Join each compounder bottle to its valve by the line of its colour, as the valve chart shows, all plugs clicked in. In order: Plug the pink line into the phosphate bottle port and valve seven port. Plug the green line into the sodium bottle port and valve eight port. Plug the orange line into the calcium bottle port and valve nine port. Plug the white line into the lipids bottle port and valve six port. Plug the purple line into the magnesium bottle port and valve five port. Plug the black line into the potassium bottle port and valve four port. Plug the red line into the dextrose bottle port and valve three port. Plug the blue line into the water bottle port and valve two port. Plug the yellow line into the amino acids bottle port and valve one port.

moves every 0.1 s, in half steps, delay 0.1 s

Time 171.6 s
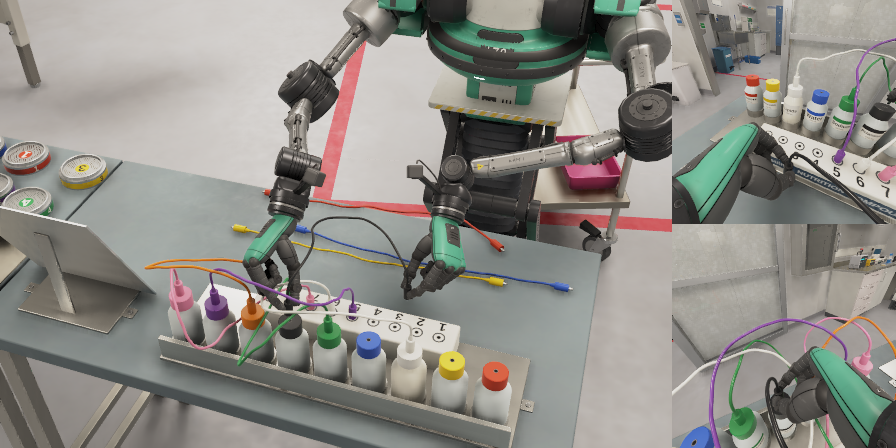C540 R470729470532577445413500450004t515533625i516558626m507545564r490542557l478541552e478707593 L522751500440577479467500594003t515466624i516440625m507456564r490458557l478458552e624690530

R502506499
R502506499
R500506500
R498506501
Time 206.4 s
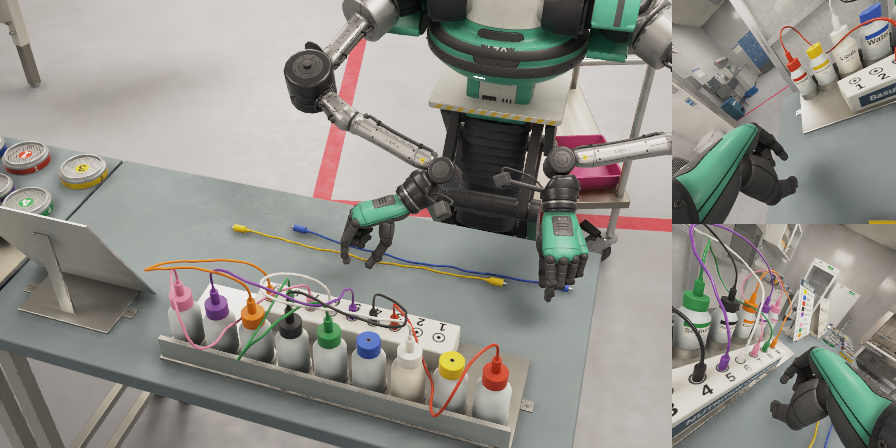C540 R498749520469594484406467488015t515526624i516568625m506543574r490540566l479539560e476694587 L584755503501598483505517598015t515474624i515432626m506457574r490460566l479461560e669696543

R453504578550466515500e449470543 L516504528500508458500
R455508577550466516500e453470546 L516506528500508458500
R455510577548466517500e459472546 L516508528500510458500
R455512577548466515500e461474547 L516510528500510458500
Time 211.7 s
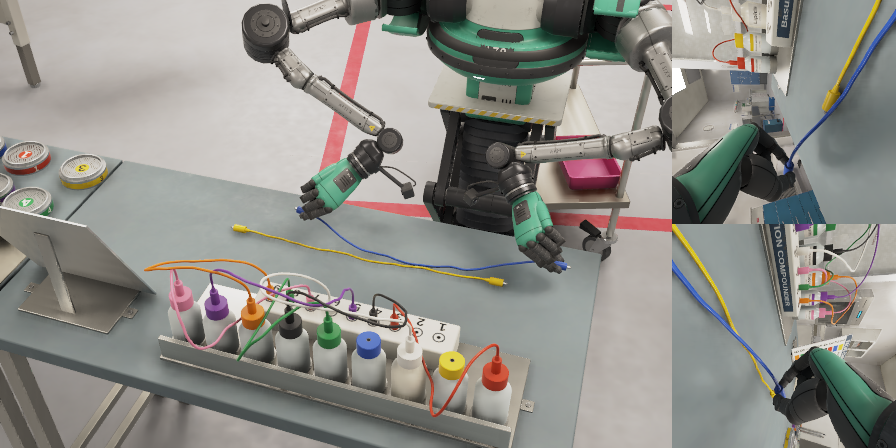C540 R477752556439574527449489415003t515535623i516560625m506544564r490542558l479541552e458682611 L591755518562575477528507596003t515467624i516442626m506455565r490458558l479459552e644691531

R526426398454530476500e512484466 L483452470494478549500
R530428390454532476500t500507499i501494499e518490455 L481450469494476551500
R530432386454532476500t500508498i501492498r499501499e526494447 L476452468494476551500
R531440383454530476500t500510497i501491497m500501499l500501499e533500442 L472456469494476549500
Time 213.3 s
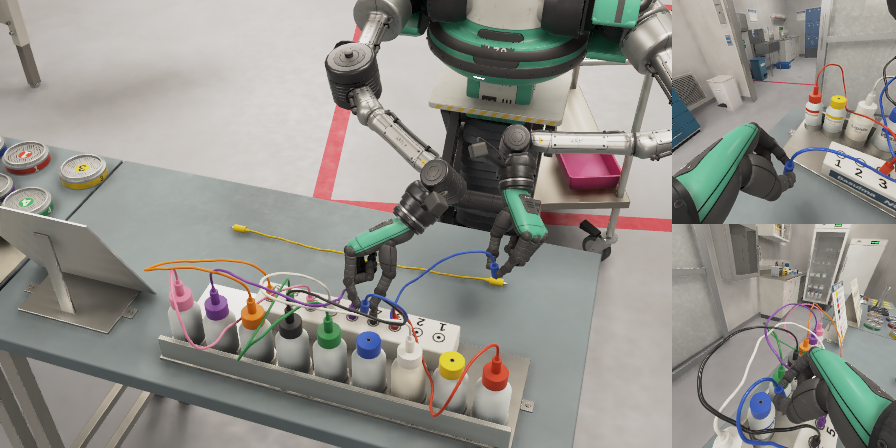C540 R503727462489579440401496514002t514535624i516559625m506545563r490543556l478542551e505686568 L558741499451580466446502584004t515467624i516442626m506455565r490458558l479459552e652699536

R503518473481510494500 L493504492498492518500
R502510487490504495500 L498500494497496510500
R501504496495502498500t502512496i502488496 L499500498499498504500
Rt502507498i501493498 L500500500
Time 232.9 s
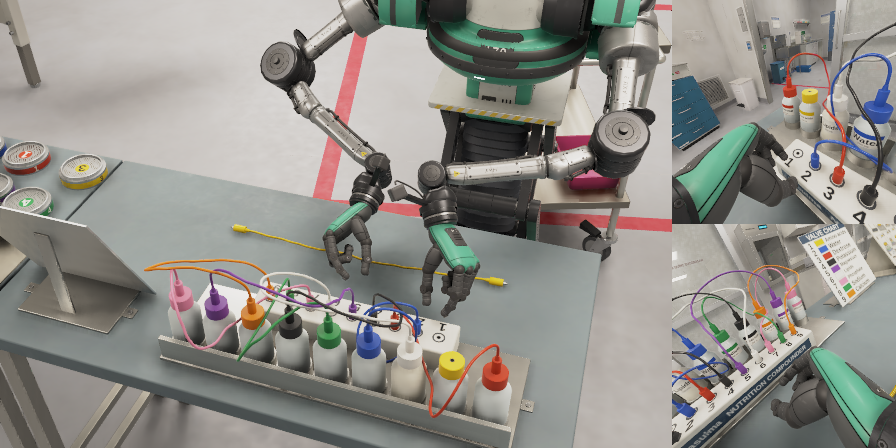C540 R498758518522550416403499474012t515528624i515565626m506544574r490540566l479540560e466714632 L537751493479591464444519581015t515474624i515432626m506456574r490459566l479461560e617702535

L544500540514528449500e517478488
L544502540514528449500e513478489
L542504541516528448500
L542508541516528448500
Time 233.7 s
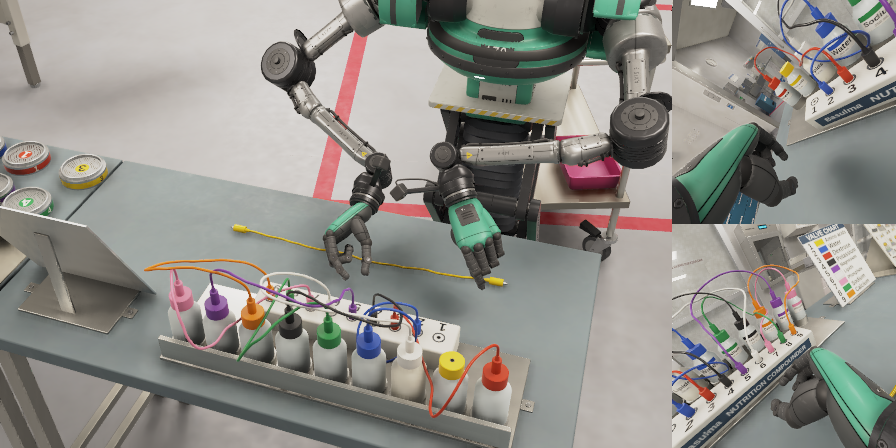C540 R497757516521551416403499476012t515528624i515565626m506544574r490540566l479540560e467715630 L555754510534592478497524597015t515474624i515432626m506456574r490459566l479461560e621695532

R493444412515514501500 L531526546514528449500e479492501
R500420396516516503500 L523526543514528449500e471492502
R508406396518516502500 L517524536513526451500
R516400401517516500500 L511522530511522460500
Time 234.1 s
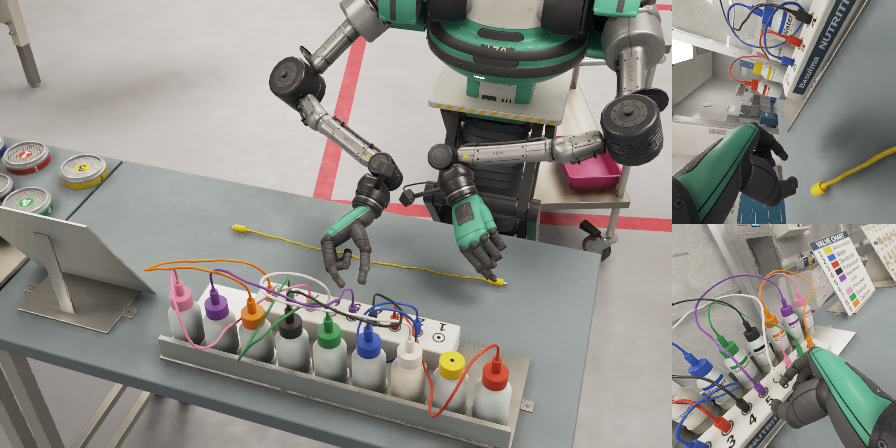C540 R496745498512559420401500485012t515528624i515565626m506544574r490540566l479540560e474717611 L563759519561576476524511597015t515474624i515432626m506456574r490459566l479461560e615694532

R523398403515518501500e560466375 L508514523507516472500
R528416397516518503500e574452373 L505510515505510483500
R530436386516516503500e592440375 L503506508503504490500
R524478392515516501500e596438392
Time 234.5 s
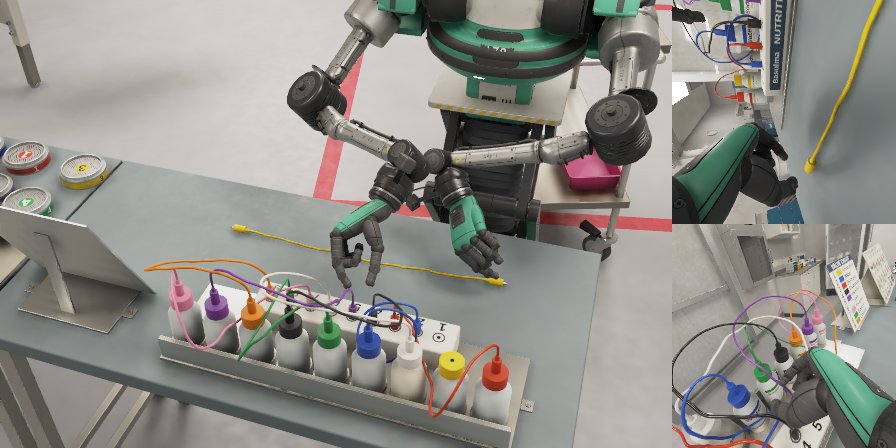C540 R501727477503568427400501497012t515528624i515565626m506544574r490540566l479540560e489708585 L564761523571565473535501594015t515474624i515432626m506456574r490459566l479461560e612695533

R515516408515516501500e596442418
R503536435511514502500
R498534458507510502500 L498498501500502500500
R497524478504506501500
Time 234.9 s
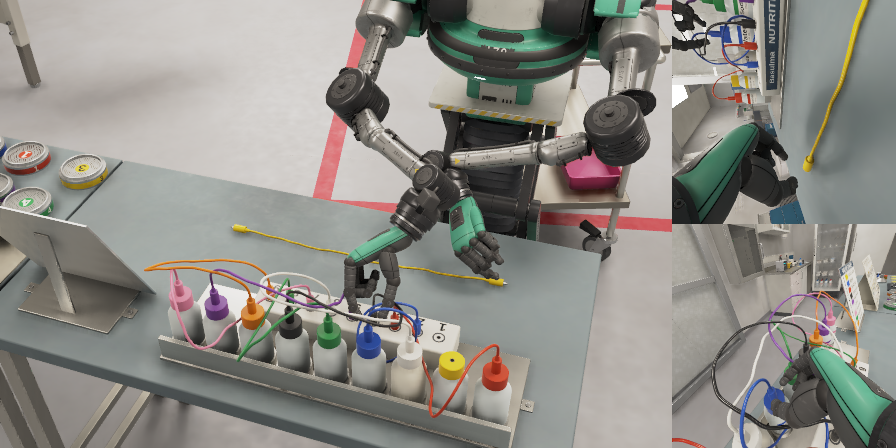C540 R504730460495576435400500507012t515528624i515565626m506544574r490540566l479540560e507698571 L564762522572564473535500594015t515474624i515432626m506456574r490459566l479461560e612695533

R497514491
R497506497
hold
hold
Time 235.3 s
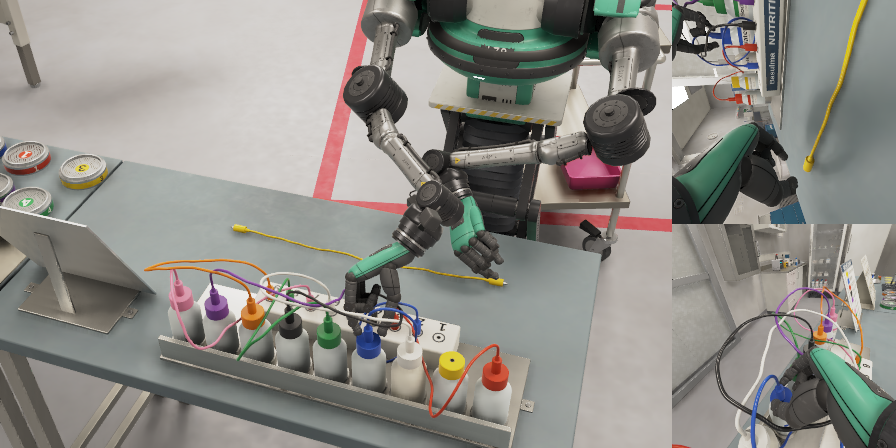C540 R503732458494576436400500508012t515528624i515565626m506544574r490540566l479540560e510697570 L564761523572564472536500593015t515474624i515432626m506456574r490459566l479461560e612695533

hold
Rt500502500i500497500
Rt500505500i501493500
Rt500505500
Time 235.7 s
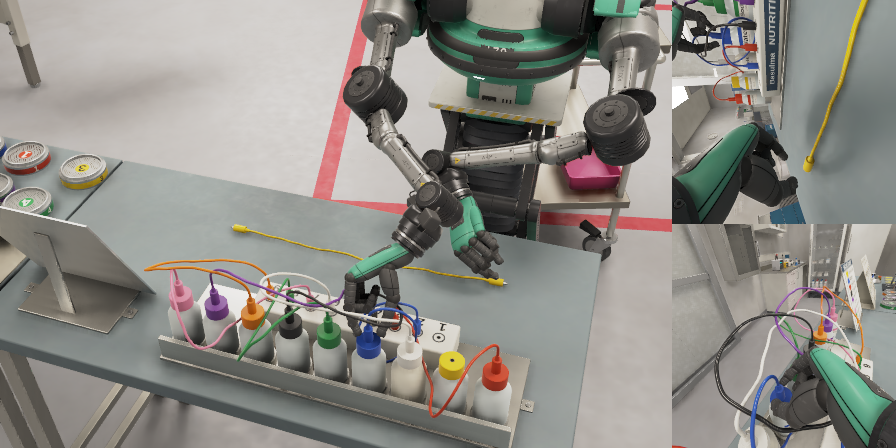C540 R503732458494576435400500509008t515530624i515562626m506543574r490540566l479540560e510697570 L564761523572564473536500593015t515474624i515432626m506456574r490459566l479461560e612695533

R500502500t500505500i501493500
Rt500504500i500499499
R500500500t500504499i501494498
Rt501515495i503482494m500500498r500500498l500500498
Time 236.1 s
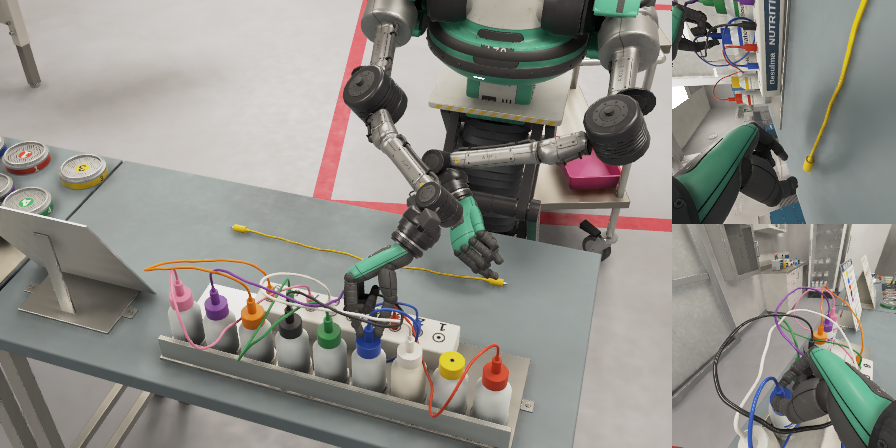C540 R503732458494576435400500509004t515533625i516560626m506543574r490540566l479540560e510697570 L564761523572564473536500593015t515474624i515432626m506456574r490459566l479461560e612695533

Rt502525490i505472488m500500497r500500497
Rt503529487i506469485m500500497r500500497l501500497
Rt503529487m500500497r500500497
R500500500i506470485m500500497r500500497l501501498
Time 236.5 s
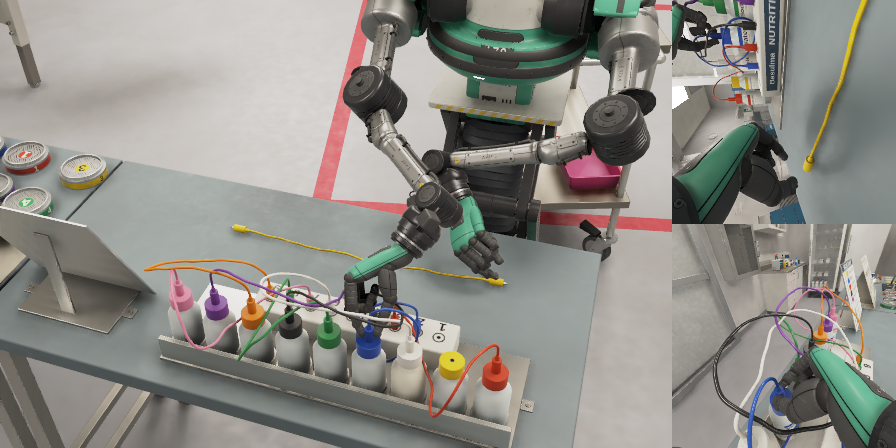C540 R503733458494576435400500509001t515535624i516557626m506544571r490540562l479540557e510697570 L564761523572564473536500593015t515474624i515432626m506456574r490459566l479461560e612695533

Rm500500497r500500497l501500498
Rm500500497r500500497l500500498
R500502500
R500504500m500500497r500501497l500500498
R500508500
R500514500m500500497r500501498l500501498
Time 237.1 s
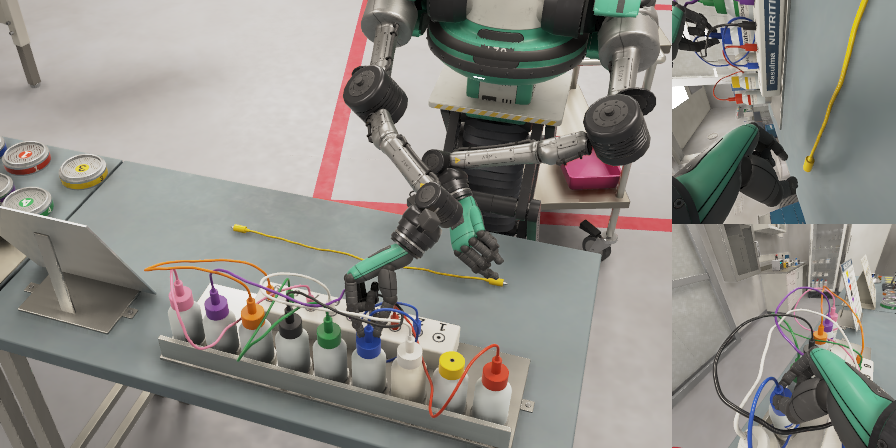C540 R503733458494576435400500509001t515535624i516557626m506544566r490540558l479540553e510697570 L564761523572564472536500593015t515474624i515432626m506456574r490459566l479461560e612695533

R502518499 L500500500
R502524499
R502524499m500501498r500501499l500501499e503498497
R502526499e502496495
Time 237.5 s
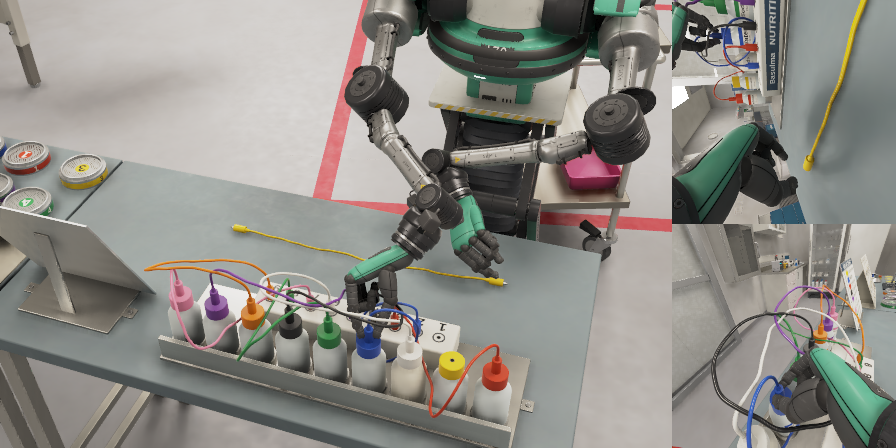C540 R503733458494575434400499509001t517535624i516558626m507545563r490541557l478541552e511697570 L564761523572564472536500593015t515474624i515432626m506456574r490459566l479461560e612695533

R501526497e505496496
R501526497r499502499e507502495
R501520497
R499514498
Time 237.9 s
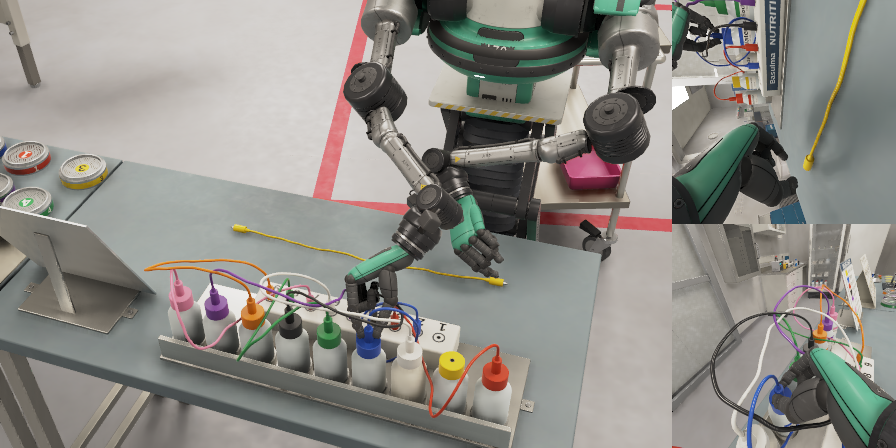C540 R503733459494575434400499509002t517535624i516558626m507545563r490543556l478542551e510696570 L564761523572564472536500593015t515474624i515432626m506456574r490459566l479461560e612695534

R499506498
R499500498
R499500498
hold
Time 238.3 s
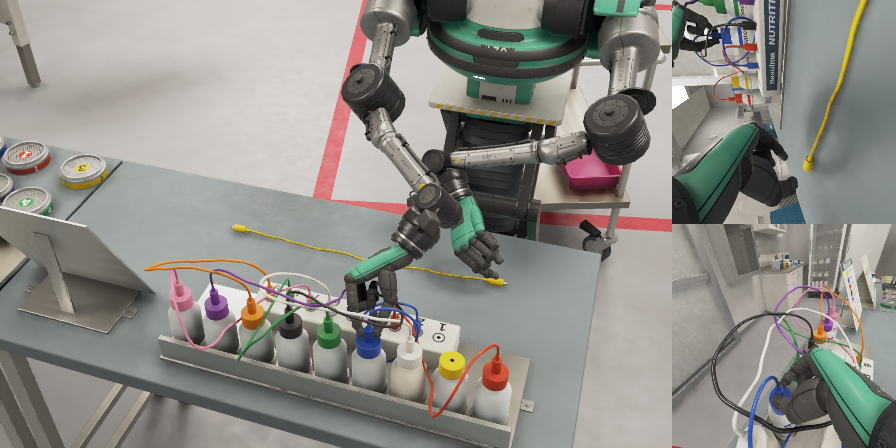C540 R503733458494576435400500509002t516535624i516557626m507545563r490543556l478542551e509696570 L564761523572564473536500593015t515474624i515432626m506456574r490459566l479461560e612695533

hold
R502500499t502518494i504481493
R500498500t500503499i500497499
R500498500t500499500i499500500
R499496503t500498500i497501499
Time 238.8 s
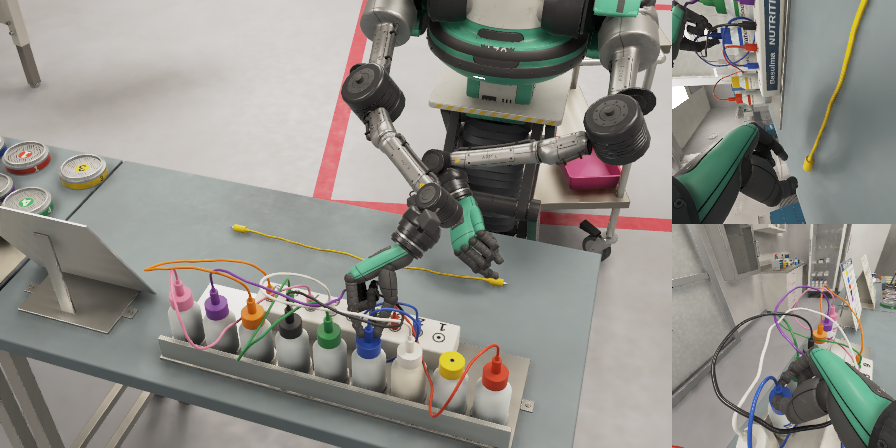C540 R503733458494576435400500509004t516533624i516559626m507545562r490543556l478542551e509696570 L564761523572564473536500593015t515474624i515432626m506456574r490459566l479461560e612694533

R501490516i499501500
R504484528503500501500t500498500i499502500
R506478534508496506500t500494500i499508499m500499503r500498502l500499502
R507472538516490509500m500499504r500499504l501498503
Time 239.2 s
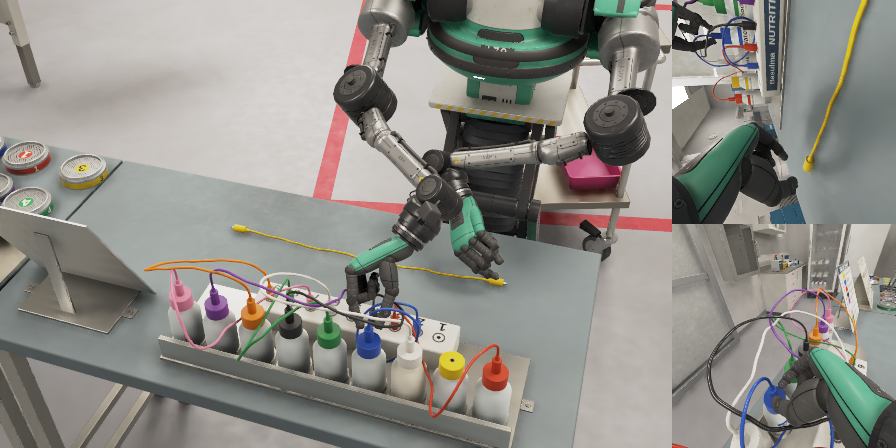C540 R504729464494578438400497507011t516529624i515564626m507544564r490542557l478541552e504698572 L564761523572564473536500593015t515474624i515432626m506456574r490459566l479461560e612694533

R506464559524482515500t500496500m500499508r501497504l501498506
R500456585533478520500i500502500r500499506l500500504e426496532
R481462604536474524500r500499503l500500503e413492541
R465474612538474523500m500500502r500500502l500500502e410492552
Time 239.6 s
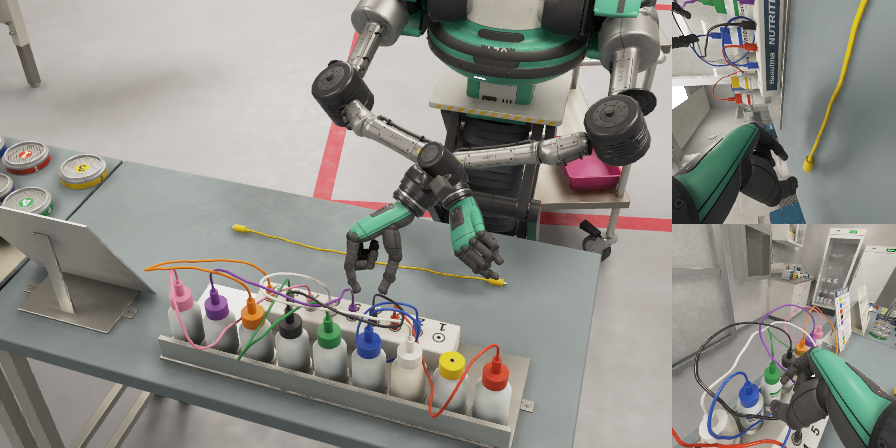C540 R503722479491587452402485491015t516526624i515568625m507543571r490540563l478540557e490698578 L564762523572564473536500593015t515474624i515432626m506456574r490459566l479461560e612695533

R448494613538474523500m500500502r500500502e412494563
R438508608540474522500m500500502
R432520602540474522500m500500502r500500502l501500501
R428526597538474523500m499500502r500500502
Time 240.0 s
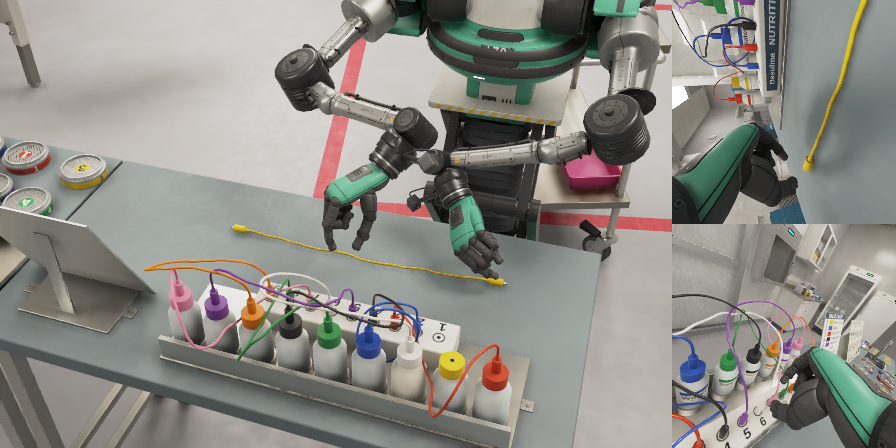C540 R491723502483595474408475469015t516526624i515568625m507543573r490540564l478540559e473696592 L564761523572564473536500593015t515474624i515432626m506456574r490459566l479461560e612695533

R425534594538474523500
R424540592538476523500l500499501e442478584
R423542588538476523500
R422544586538476523500
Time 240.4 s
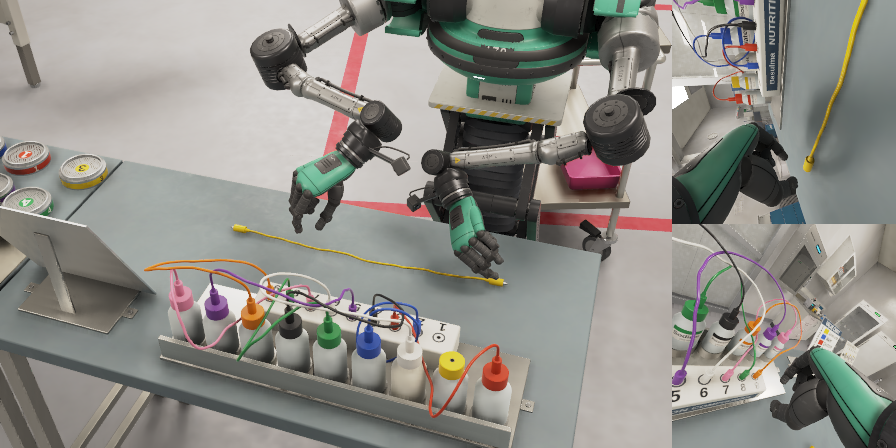C540 R472732524468595497423472443015t516526624i515568625m506543574r490540566l478539560e461693610 L564761523572564473536500593015t515474624i515432626m506456574r490459566l479461560e612694533

R423550584538474523500
R423554584538474523500
R425556581536474524500
R427560583535476522500
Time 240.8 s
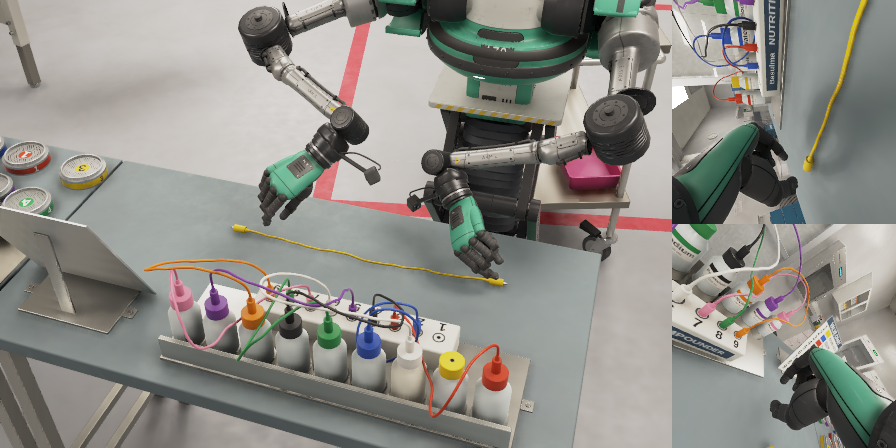C540 R458742540453588512437477426015t516526624i515568625m506543574r490540566l478539560e455689627 L564761523572564473536500593015t515474624i515432626m506456574r490459566l479461560e612694533

R429562582535476522500
R435562582535476522500
R450558575535476522500
R465552563533476520500
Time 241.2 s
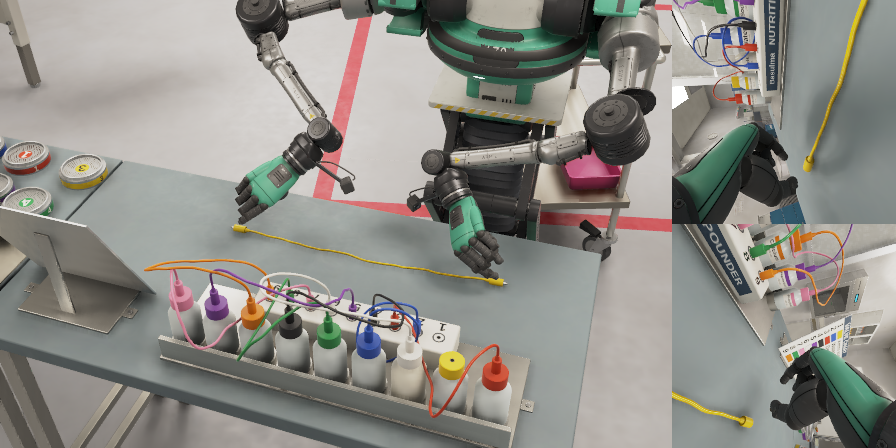C540 R444754557437574523454489412015t516526624i515568625m506543574r490540566l478539560e454686640 L564761523572564473536500593015t515474624i515432626m506456574r490459566l479461560e612694533

R480540547527480516500
R492530537519488512500
R499516522511494507500
R502508512505496502500
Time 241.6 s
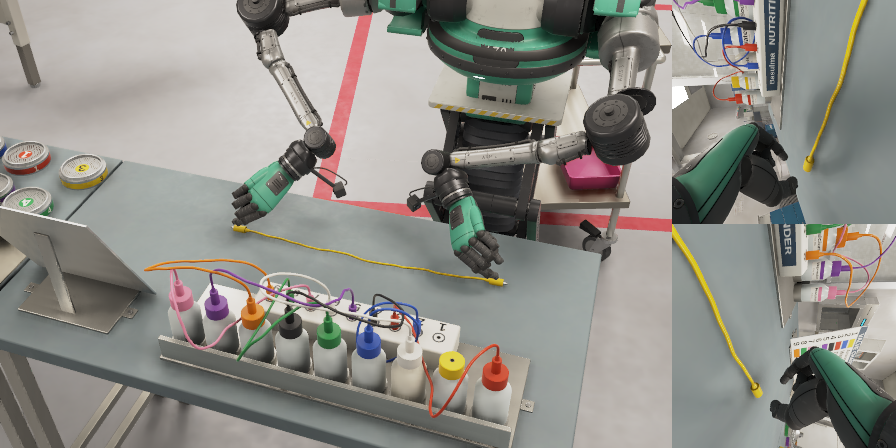C540 R441760565428564527464499407015t516526624i515568625m506543574r490540566l478539560e454686643 L564761523572564473536500593015t515474624i515432626m506456574r490459566l479461560e612694533

R501502504
hold
hold
R500516500501498502500 L500514500500498500500
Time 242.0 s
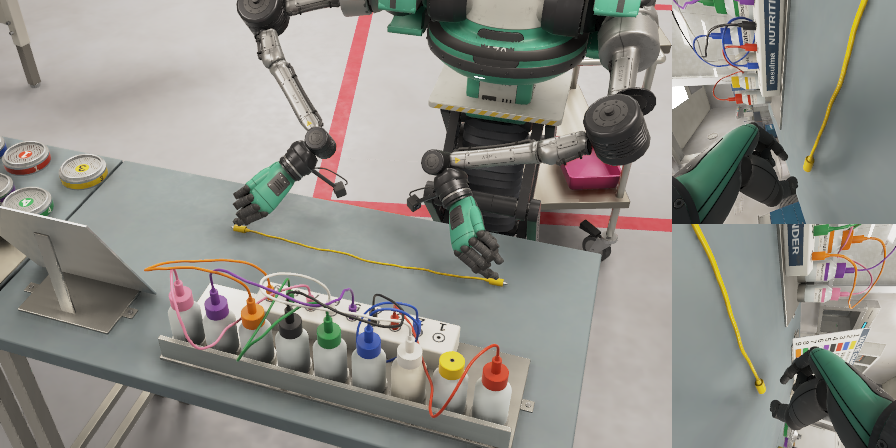C540 R441761565428564526465499406015t516526624i515568625m506543574r490540566l478539560e454686643 L564761523572564473536500593015t515474624i515432626m506456574r490459566l479461560e612694533

R500530500501494502500 L498530501500496500500
R501540502500494500500 L498540501500496500500
R498538501498494501500 L500536500500496500500
R500526500e499504492 L503526501
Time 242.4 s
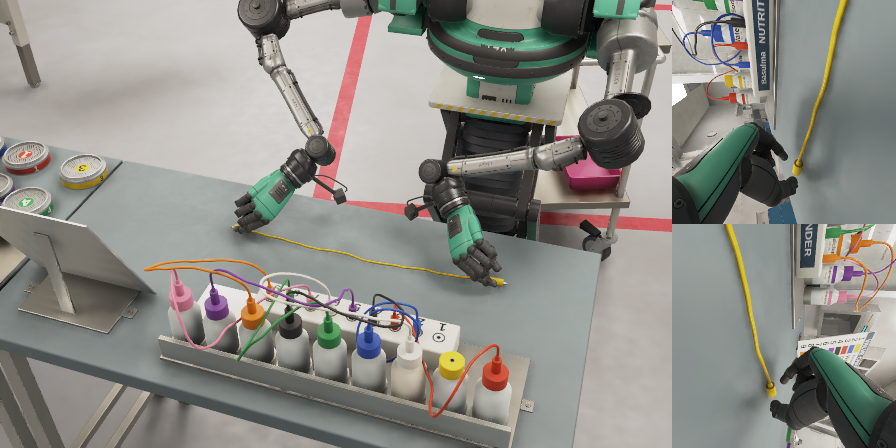C540 R441769565426563523469499405015t516526624i515568625m506543574r490540566l478539560e454689642 L564769523573564475533500595015t515474624i515432626m506456574r490459566l479461560e610699536

R501514502500496500500 L500514500501498502500
R500504500 L500506500
hold
hold
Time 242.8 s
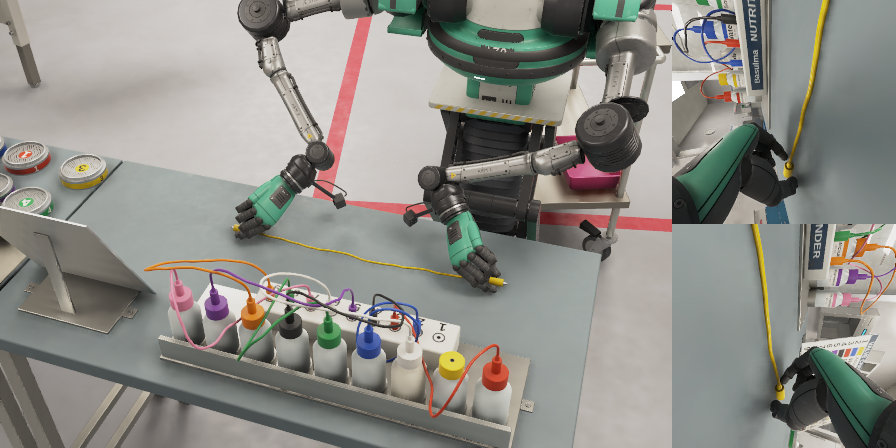C540 R441770565426563522470499404015t515526624i515568625m506543574r490540566l478539560e454688641 L564770523572565476532500595015t515474624i515432626m506456574r490459566l479461560e610700536

R501500497t500504500i500495500 Lt500496501i501506500
hold
R501498497t500504500i500495500 L499500498t500495500i500506500
Rt500504500i500494500 Lt500494500i500507500
Ri500494500 Lt500494500i500507500
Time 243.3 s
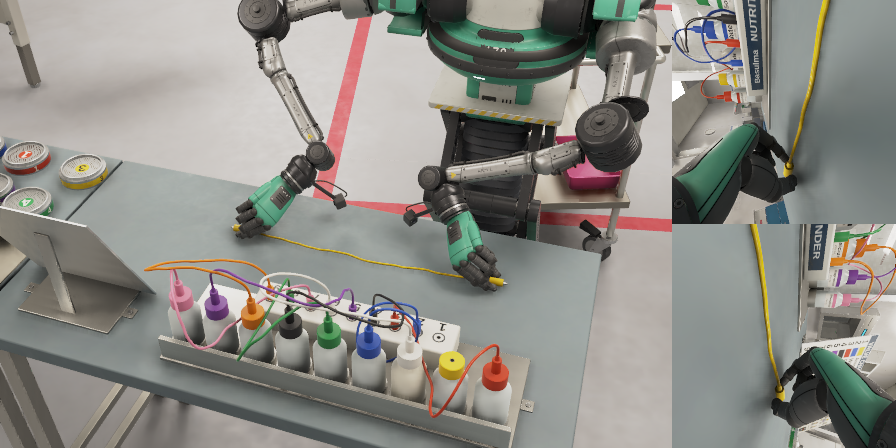C540 R441769565426563522470499404007t515531624i515563626m506543574r490540566l478539560e454689641 L564770523572565476532500595007t515469625i515439626m506456574r490459566l479461560e610700536

Rt500503500i501494500 Lt500495500i501507500
Rt500504500i501494500 Lt501498499i501505499
Rt500502500i500496499 Lt501492497i502510496m500500499r500500499l500500499
Rt501507498i501491497m500500498r500500498l501501498 Lt502486495i503515494m500500497r500500497l501500497
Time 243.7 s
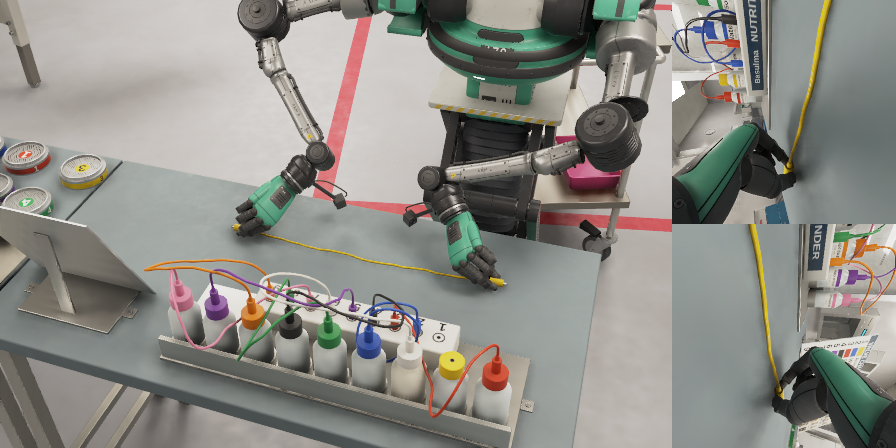C540 R441769565426563522470499404004t515532625i516558626m506543574r490540566l478539560e454689641 L564770523572565475532500595004t515468625i516442626m506456574r490459566l479461560e610700536

Rt501513496i502487495m501500497r500500497 Lt502483494i503517493
R502492499t501509497i501493497r500500497l501500497 L501492502m500500497r500500497l501499497
R504482499t501506498i501495498m500500497r500500497l500500497 L499484503t501485495m500500497r500500497l501500497
R506468498m500500497r500500497 L494468502t501489497i502512496m500500497
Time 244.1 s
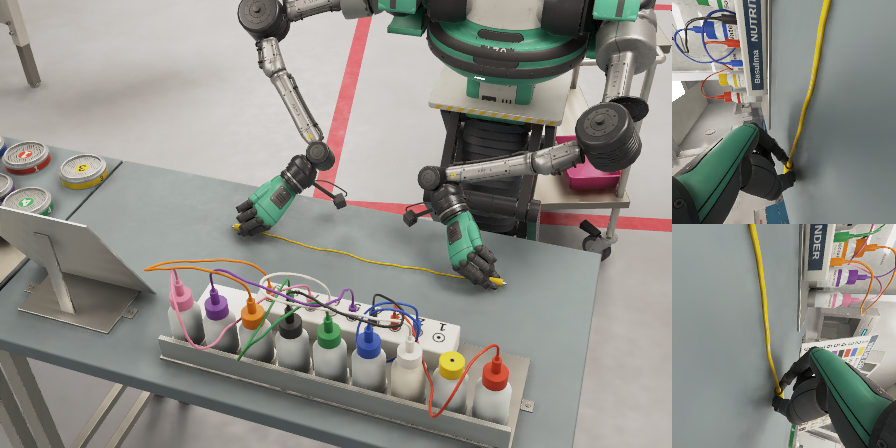C540 R441769565426563522470499405003t515533624i516558625m507543571r490540563l479539557e454688641 L564769523572565475532500595002t515466624i516443626m506456571r490459563l479461556e610699536

R508458497m500500497r500500497l500500498 L491458503t500493498i501508497m500500497r500500497l500500498e495474491
R509454497m500500497r500501497l500501498 L491452503m500500497l500499498e488462489
R508460497 L491458503t501492498i501508498m500500497r499500497e486458490
R504474499m500500497l500501498 L494474502m500500497r499499498l500499499e490472495
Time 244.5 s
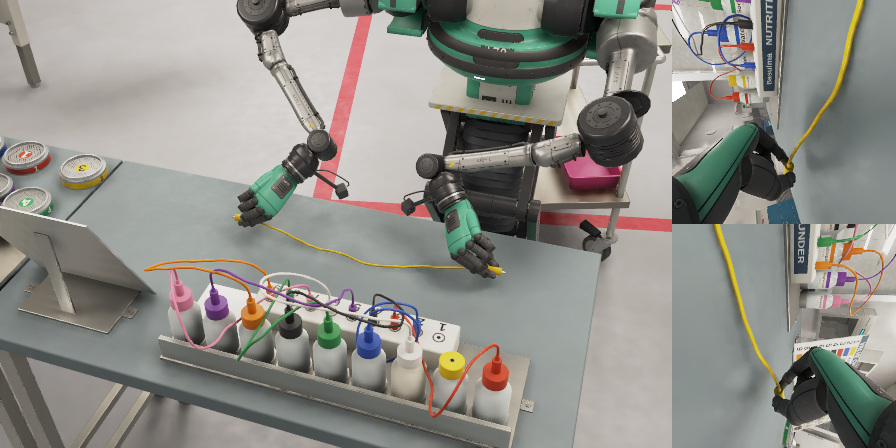C540 R443760564426563522470499404003t515533624i516558625m506544568r490540559l479540554e454685644 L562761523572565475532500595003t515467624i516443626m506456567r491460560l479460553e609693534

R502490499
Rm500501498r500501499
hold
hold
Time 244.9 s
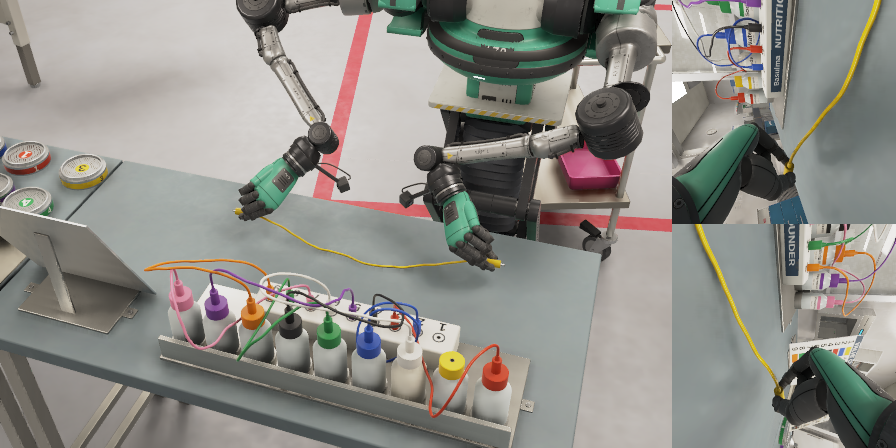C540 R443758564426563522470499405004t515533624i516558625m507545565r490542558l478541553e454685644 L562759524572564475532500595003t515467624i516442626m506456565r490459558l479459553e608691534

R509490488494504494500 L502492495500498506500
R520478472489508487500 L506484492499494515500
R539460446483512481500 L509472484499490528500
R557448425479514476500 L514462478499490534500e552468480
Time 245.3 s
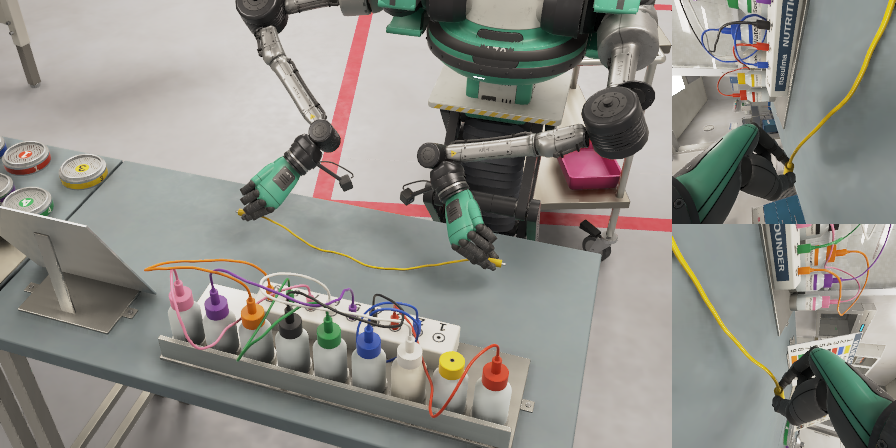C540 R447754559432571521465495406004t515533624i516558625m507545565r490542558l478541553e454685641 L562756522566572478529503596003t515467624i516442626m506456565r490459558l479459553e613690532

R569442412476514472500 L519458470500488536500e565462480
R573442407474516473500 L522458467500488536500
R573444407474516473500 L524462466501488538500
R575450406476516472500 L525466464501488538500
